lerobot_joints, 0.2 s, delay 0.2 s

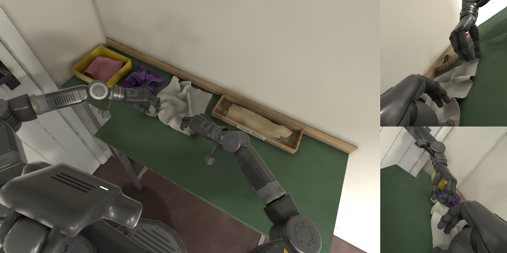R joints 83 33 -79 91 114 -35 -43, 538 40 25, 9 46 -88, 16 87 47, 30, tips 14 24 124, 24 70 125, 6 69 125, -10 40 66, -21 39 60. L joints 85 69 -84 102 122 -28 -45, 552 221 24, 27 -34 -90, -54 72 -43, 28, tips 14 -26 124, 24 -68 125, 6 -69 125, -10 -40 66, -21 -39 59. Torso joints 174. Base. Camera 146 -154 775, 47 23 -85, 49 -87 4
{"right_j1.pos": 83.4, "right_j2.pos": 33.1, "right_j3.pos": -79.3, "right_j4.pos": 91.2, "right_j5.pos": 113.8, "right_j6.pos": -34.6, "right_j7.pos": -42.7, "right_grip.pos": 31, "right_thumb_x.pos": 14.3, "right_thumb_y.pos": 24.3, "right_thumb_z.pos": 124.3, "right_index_x.pos": 23.6, "right_index_y.pos": 69.6, "right_index_z.pos": 125.3, "right_middle_x.pos": 6.0, "right_middle_y.pos": 68.8, "right_middle_z.pos": 125.2, "right_ring_x.pos": -9.8, "right_ring_y.pos": 40.0, "right_ring_z.pos": 66.0, "right_little_x.pos": -20.8, "right_little_y.pos": 39.0, "right_little_z.pos": 59.5, "left_j1.pos": 85.2, "left_j2.pos": 68.7, "left_j3.pos": -83.8, "left_j4.pos": 102.2, "left_j5.pos": 122.0, "left_j6.pos": -27.7, "left_j7.pos": -45.2, "left_grip.pos": 29, "left_thumb_x.pos": 14.4, "left_thumb_y.pos": -26.0, "left_thumb_z.pos": 124.2, "left_index_x.pos": 23.6, "left_index_y.pos": -68.2, "left_index_z.pos": 125.3, "left_middle_x.pos": 6.0, "left_middle_y.pos": -68.8, "left_middle_z.pos": 124.9, "left_ring_x.pos": -10.1, "left_ring_y.pos": -40.2, "left_ring_z.pos": 66.2, "left_little_x.pos": -21.3, "left_little_y.pos": -38.8, "left_little_z.pos": 59.5, "t1.pos": 174.5, "forward.pos": 0.0, "left.pos": 0.0, "turn_left.pos": 0.0}

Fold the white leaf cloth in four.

{"right_j1.pos": 85.6, "right_j2.pos": 36.4, "right_j3.pos": -82.1, "right_j4.pos": 96.8, "right_j5.pos": 110.1, "right_j6.pos": -34.8, "right_j7.pos": -36.9, "right_grip.pos": 39, "right_thumb_x.pos": 16.3, "right_thumb_y.pos": 17.3, "right_thumb_z.pos": 125.3, "right_index_x.pos": 23.4, "right_index_y.pos": 69.4, "right_index_z.pos": 124.9, "right_middle_x.pos": 6.0, "right_middle_y.pos": 69.3, "right_middle_z.pos": 125.3, "right_ring_x.pos": -10.7, "right_ring_y.pos": 40.0, "right_ring_z.pos": 66.0, "right_little_x.pos": -20.6, "right_little_y.pos": 38.9, "right_little_z.pos": 59.2, "left_j1.pos": 82.1, "left_j2.pos": 67.6, "left_j3.pos": -78.2, "left_j4.pos": 97.9, "left_j5.pos": 131.1, "left_j6.pos": -43.1, "left_j7.pos": -60.7, "left_grip.pos": 34, "left_thumb_x.pos": 15.2, "left_thumb_y.pos": -22.7, "left_thumb_z.pos": 124.2, "left_index_x.pos": 23.6, "left_index_y.pos": -69.5, "left_index_z.pos": 125.3, "left_middle_x.pos": 6.0, "left_middle_y.pos": -69.5, "left_middle_z.pos": 125.9, "left_ring_x.pos": -10.0, "left_ring_y.pos": -40.2, "left_ring_z.pos": 66.0, "left_little_x.pos": -20.8, "left_little_y.pos": -38.8, "left_little_z.pos": 59.9, "t1.pos": 174.2, "forward.pos": 0.0, "left.pos": -0.2, "turn_left.pos": 0.0}
